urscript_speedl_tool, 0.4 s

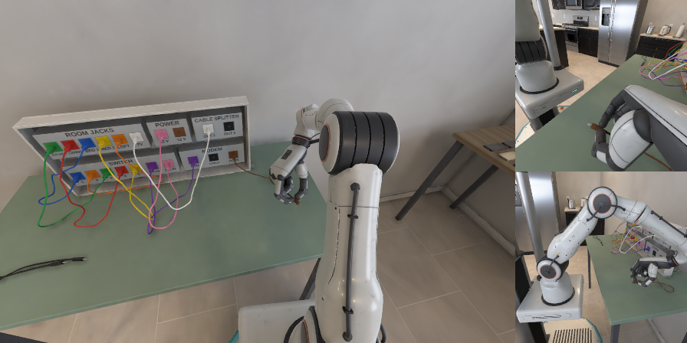R 129 593 458, 23 87 -44, -88 -1 -47, 0, tips 25 54 153, 26 81 156, 9 65 88, -15 61 79, -31 60 72. Base. Camera 660, 0 70 72, 100 0 0

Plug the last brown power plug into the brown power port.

speedl(in_tool([0.005, 0.007, -0.036, -0.18, -0.02, 0.37]), a=5)
rq_move(255)
set_thumb([0.000, 0.000, 0.000])
set_index([0.000, 0.000, 0.000])
set_middle([0.000, 0.000, 0.003])
set_ring([0.000, 0.000, 0.000])
set_little([0.000, 0.000, 0.000])
set_base([0.000, 0.000, 0.000])
